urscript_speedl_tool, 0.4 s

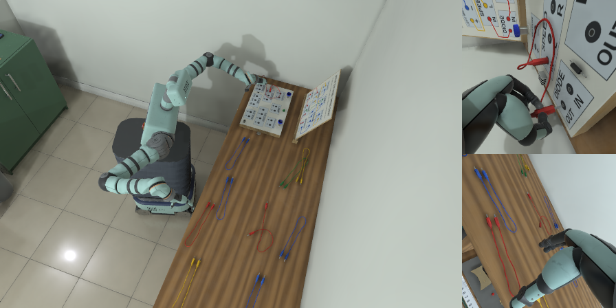R -149 1423 643, -2 99 -15, 100 1 -4, 81, tips 13 -10 103, 18 89 104, 3 90 105. L 310 1551 1665, 10 67 74, -99 3 11, 2, tips 14 -28 91, 15 -46 93, 5 -38 52. Base. Camera 1615, 5 83 56, 100 -6 0

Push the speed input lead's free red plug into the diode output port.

speedl(in_tool([0.000, 0.000, 0.000, 0.00, 0.00, 0.00]), a=5) # right
rq_move(0) # right
set_thumb([0.000, 0.000, 0.000]) # right
set_index([0.000, 0.000, 0.000]) # right
set_middle([0.000, 0.000, 0.000]) # right
speedl(in_tool([0.004, -0.010, 0.024, 0.00, 0.00, 0.00]), a=5) # left
rq_move(255) # left
set_thumb([0.000, 0.000, 0.000]) # left
set_index([0.000, 0.000, 0.000]) # left
set_middle([0.000, 0.000, 0.000]) # left
set_base([0.000, 0.000, 0.000])
